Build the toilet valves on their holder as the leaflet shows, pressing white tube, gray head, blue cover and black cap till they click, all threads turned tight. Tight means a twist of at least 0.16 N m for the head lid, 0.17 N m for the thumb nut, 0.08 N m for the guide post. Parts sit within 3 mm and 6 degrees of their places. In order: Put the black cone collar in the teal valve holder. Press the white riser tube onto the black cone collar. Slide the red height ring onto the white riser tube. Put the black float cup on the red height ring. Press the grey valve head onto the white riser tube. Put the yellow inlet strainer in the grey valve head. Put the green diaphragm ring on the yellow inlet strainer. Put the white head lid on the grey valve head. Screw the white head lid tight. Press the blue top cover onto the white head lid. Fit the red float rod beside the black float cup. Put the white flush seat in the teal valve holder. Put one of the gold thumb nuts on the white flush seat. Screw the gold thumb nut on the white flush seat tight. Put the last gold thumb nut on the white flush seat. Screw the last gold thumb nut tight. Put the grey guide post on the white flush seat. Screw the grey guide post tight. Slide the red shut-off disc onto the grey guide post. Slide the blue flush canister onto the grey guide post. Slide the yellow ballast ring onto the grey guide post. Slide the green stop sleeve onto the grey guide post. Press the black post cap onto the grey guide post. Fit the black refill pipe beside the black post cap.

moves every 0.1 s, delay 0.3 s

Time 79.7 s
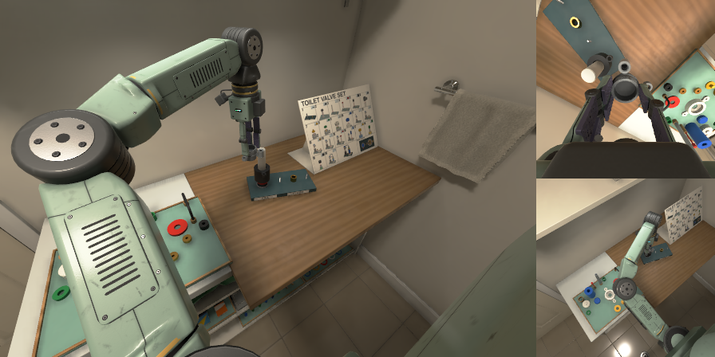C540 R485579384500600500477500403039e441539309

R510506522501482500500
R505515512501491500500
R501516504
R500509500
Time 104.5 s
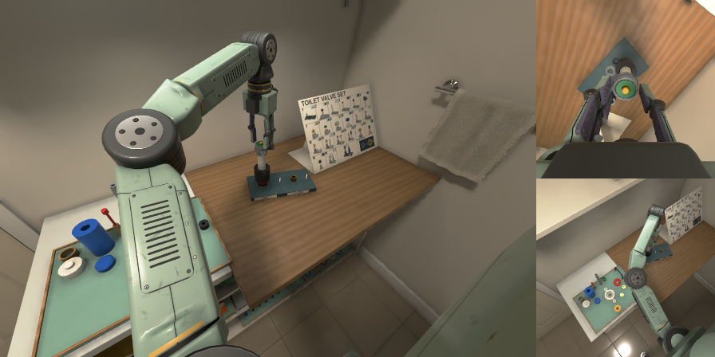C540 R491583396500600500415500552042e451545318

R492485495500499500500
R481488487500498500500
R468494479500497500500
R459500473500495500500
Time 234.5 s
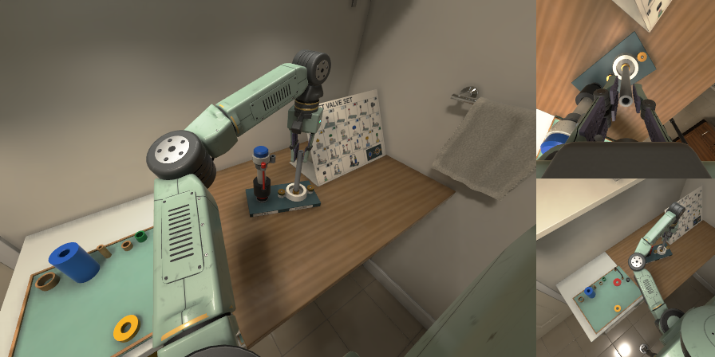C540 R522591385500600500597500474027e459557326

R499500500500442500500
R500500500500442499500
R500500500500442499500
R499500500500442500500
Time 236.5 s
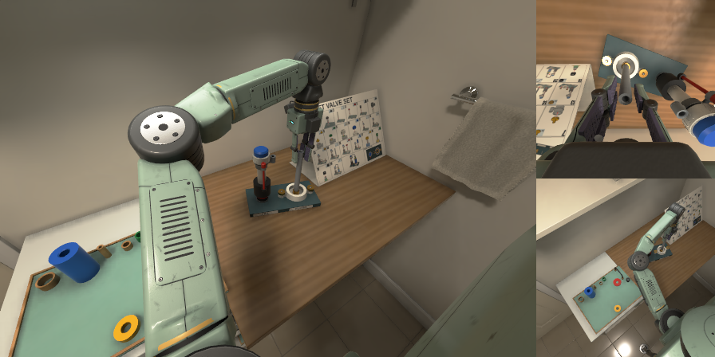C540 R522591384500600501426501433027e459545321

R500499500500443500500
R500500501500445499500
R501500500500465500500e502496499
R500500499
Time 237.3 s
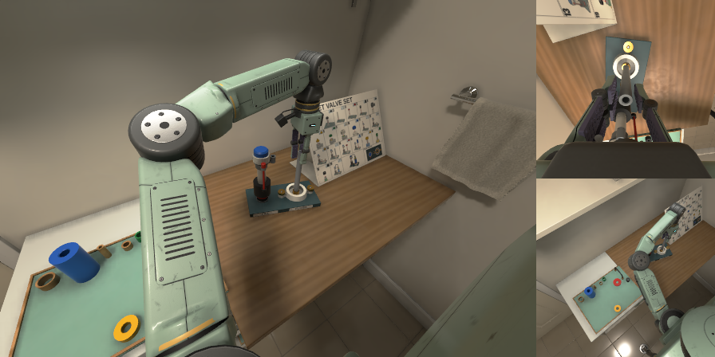C540 R522591384500600501530501405027e459544321

R500500500500525500500
R500501500500540500500
R500501500500551500500
R499500501500556500500
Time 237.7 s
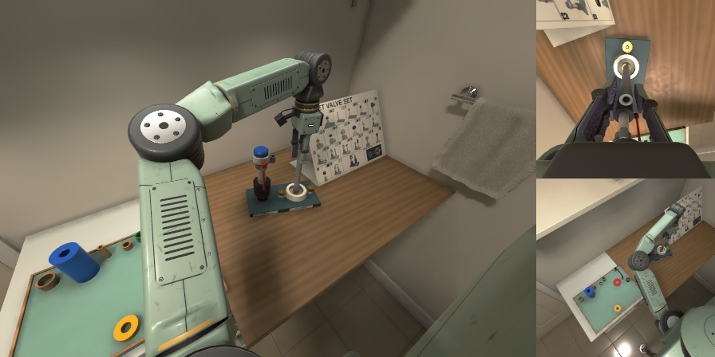C540 R522591384500600501514501401023e459545321

R499500501500557501500
R499500501500558501500
R499500501500557500500
R499500501500557500500
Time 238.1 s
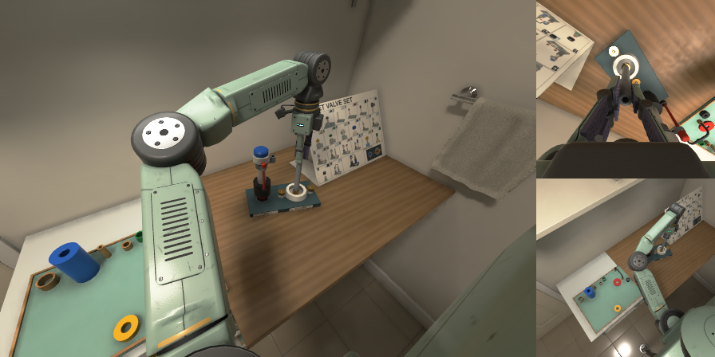C540 R522591384500600500441500420016e458549323

R499500501501558500500
R499500501501558501500
R499500501501558501500
R500500502500558501500
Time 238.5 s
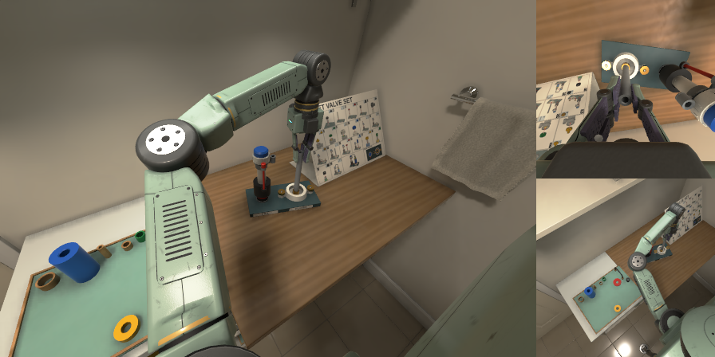C540 R522591384500600500401500489016e458552324

R500500502500558501500
R500500501500558500500
R500500501501557500500e498500499
R500500501501558500500
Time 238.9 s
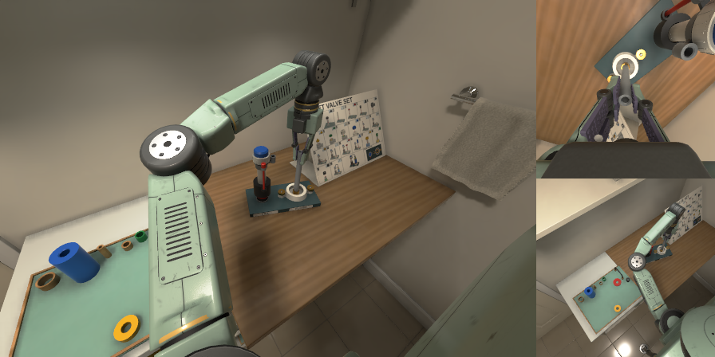C540 R522591384500600500425500566016e458555326

R500500501501558500500
R500500501501557501500
R500500501501558501500e500497499
R500500501501559500500e500493498
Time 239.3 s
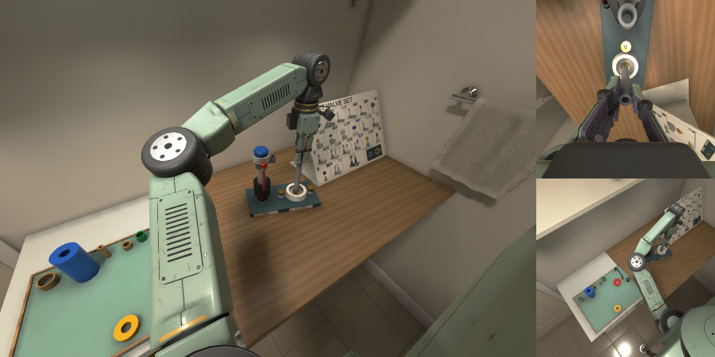C540 R522592384501600500497500600016e458556326

R500500501501557500500
R500500501501558500500
R500500501501558500500
R500500501501558500500e499494498
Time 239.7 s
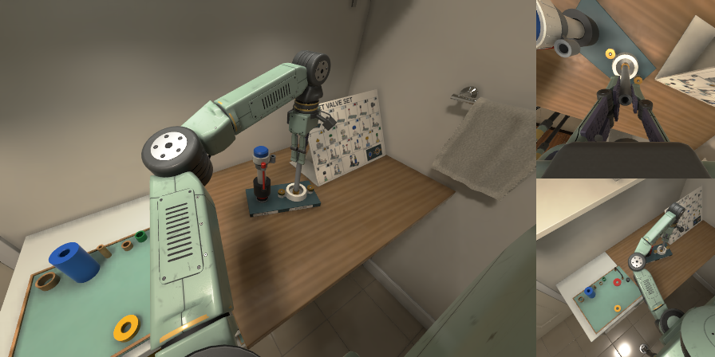C540 R522591385500600500572500569016e458555326

R500500501501557500500
R500500501501557501500
R500500501501553501500
R500500501500535500500
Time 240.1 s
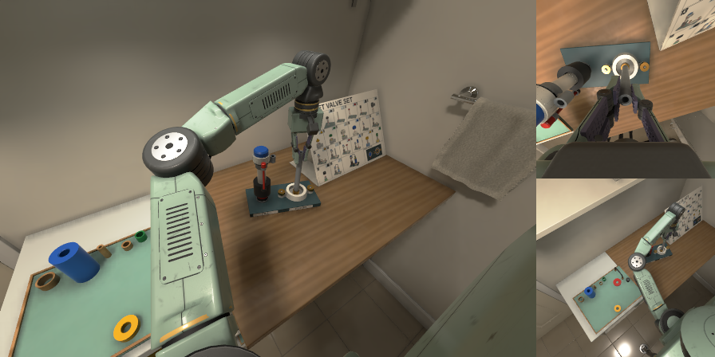C540 R522592385501600500600499492016e458555326

R500500501500513500500
hold
hold
R500500501500489500510
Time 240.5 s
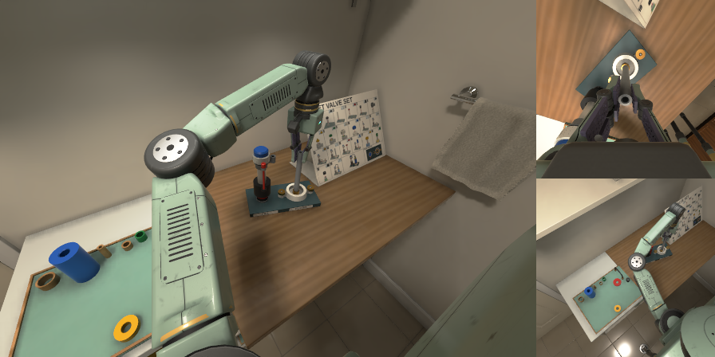C540 R523592384500600500583500445016e459557326

R500500501500476500500
R499500501500461500500
R499500500500450500500
R500500500500445500500
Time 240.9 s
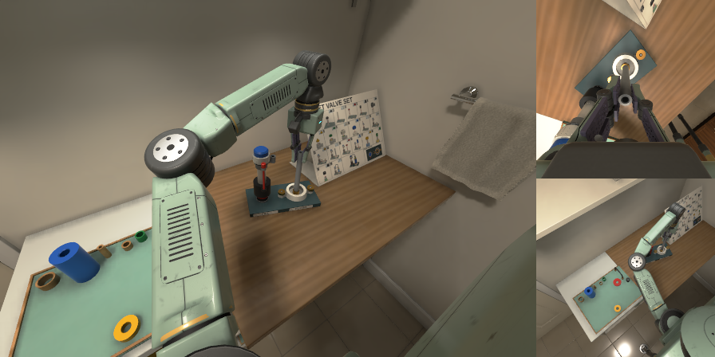C540 R523592385500600500591500458020e459556326

R500500500500444500500
R500500500500444500500
R499500500500444499500
R500500500501444499500
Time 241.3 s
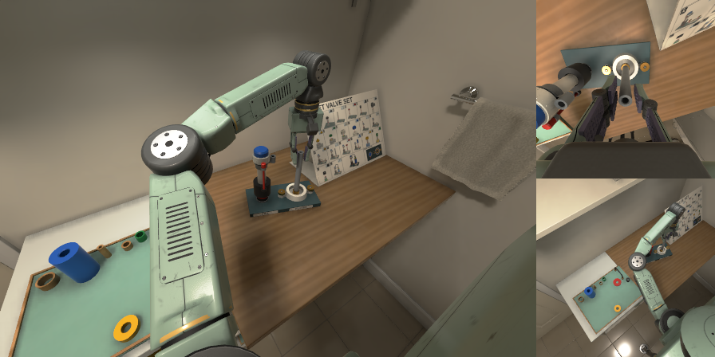C540 R522592385500600500595500532026e459554325

R499500500500445500500
R500500500500445500500
R500500500500445500500
R500500499500444499500
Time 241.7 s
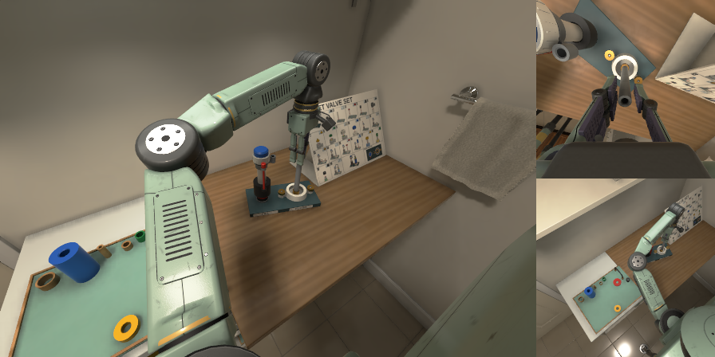C540 R522592385500600501543499590026e458550324

R500500499500444499500
R500500500500443500500
R500500500500449500500e500498499
R500500500500467500500
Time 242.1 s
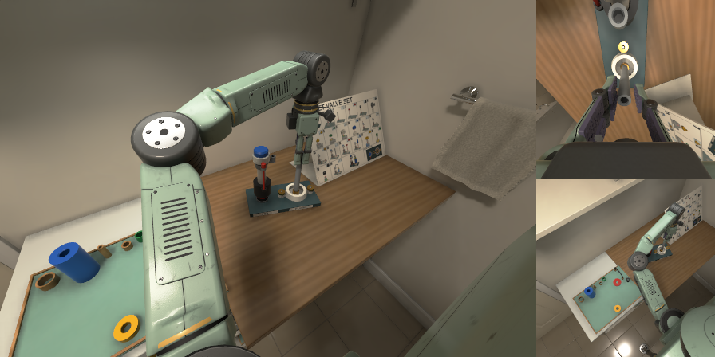C540 R522592384500600501465500594026e458546322

hold
hold
hold
R500499500500510500486
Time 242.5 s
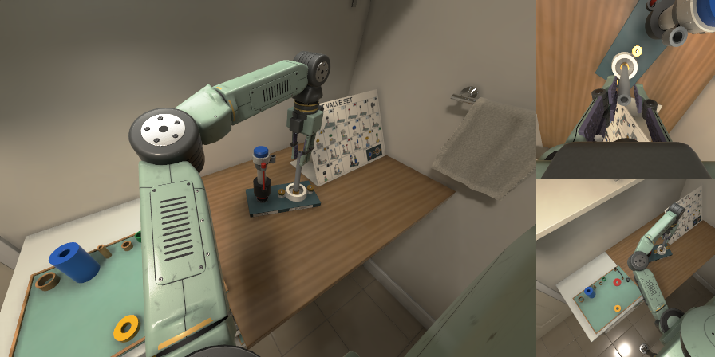C540 R522592385500600501424500565026e459546322

R500500500500522500500
R500500500500535500500
R500501500500545500500
R499500501500550500500
